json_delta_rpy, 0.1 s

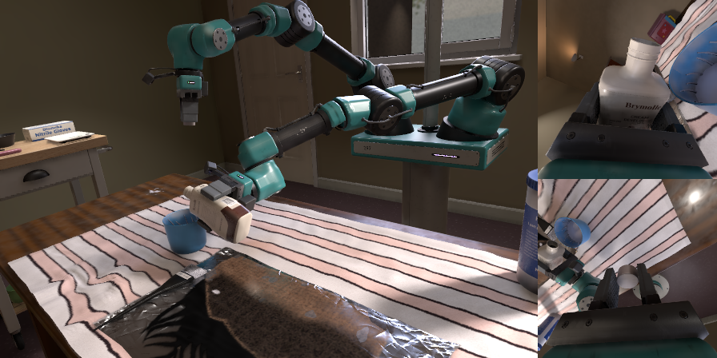R 836 -293 274, 18 -2 -98, -44 -90 -6, 31. L 978 -55 116, 99 11 0, 4 -36 -93, 69. Camera 1365 534 394, -66 -69 -31, -69 71 -10

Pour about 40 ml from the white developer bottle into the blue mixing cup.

{"right": {"grip": 0.25}, "left": {"position": {"x": 0.4, "y": 0.1, "z": -0.7}, "rotation": {"roll": 0.4, "pitch": -0.1, "yaw": 0.0}, "grip": 0.67}}
